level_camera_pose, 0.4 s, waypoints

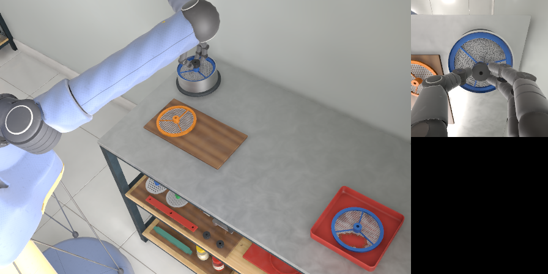R -209 1344 1575, 0 100 1, 67 -1 74, 31, tips 0 -26 176, 15 27 178, -15 27 178. Base. Camera 1458, -9 75 65, 99 12 0
R448836644500600501567499574031t500500500i500500500m500500500 B500500500

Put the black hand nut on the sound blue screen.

R448836644500600501563499578036t500497500i500503500m500503500
